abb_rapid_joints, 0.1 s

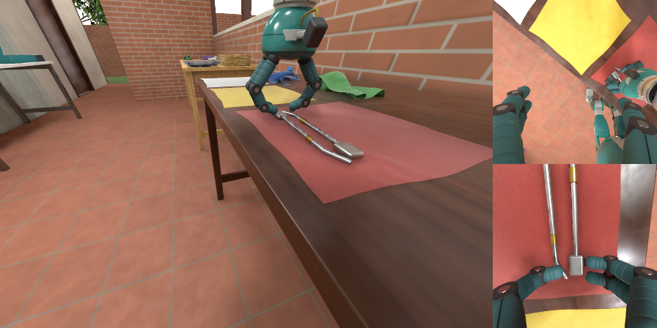R joints 117 8 -74 64 86 -89 -58, 469 175 12, 1 0 -100, -75 66 0, 30, tips 0 -24 129, 12 23 131, -12 23 131. L joints 101 89 -40 103 -74 115 -45, 462 340 226, 0 0 -100, 0 -100 0, 126, tips 0 75 145, 12 -74 147, -12 -74 147. Torso joints 369. Base. Head 34 34. Camera 166 50 109, 68 47 -56, 57 -82 0
T_ROB_R: MoveAbsJ [117.4,8.2,-73.7,64.3,85.6,-89.4,-57.8], vmax, fine, tool0;
T_ROB_R: g_MoveTo 29.7;
T_ROB_R: Set_thumb [0.0,-24.1,129.4];
T_ROB_R: Set_index [11.5,22.7,130.5];
T_ROB_R: Set_middle [-11.5,22.7,130.5];
T_ROB_L: MoveAbsJ [101.0,88.5,-40.1,102.9,-73.8,114.8,-45.0], vmax, fine, tool0;
T_ROB_L: g_MoveTo 126.1;
T_ROB_L: Set_thumb [0.0,75.1,145.4];
T_ROB_L: Set_index [11.5,-74.0,146.5];
T_ROB_L: Set_middle [-11.5,-74.1,146.5];
Set_torso [368.8];
Set_base [0.0,0.0,0.0];
Set_head [34.5,34.4];

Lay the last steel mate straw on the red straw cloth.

T_ROB_R: MoveAbsJ [117.7,8.4,-73.4,64.6,85.8,-89.9,-57.7], vmax, fine, tool0;
T_ROB_R: g_MoveTo 29.6;
T_ROB_R: Set_thumb [0.0,-23.9,129.5];
T_ROB_R: Set_index [11.5,22.8,130.5];
T_ROB_R: Set_middle [-11.5,22.9,130.4];
Set_base [0.2,0.0,0.0];
Set_head [34.4,34.3];
